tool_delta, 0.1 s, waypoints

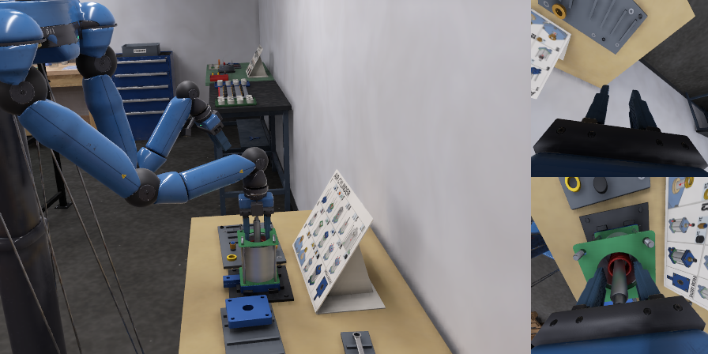R -46 680 1484, 0 100 0, 100 0 9, 47. L -162 511 1860, 43 86 29, -56 0 83, 36. Base. Camera 843, -1 32 95, 100 3 0

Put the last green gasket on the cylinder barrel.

R500499503499501501503 L500500500501500500500 B500500500
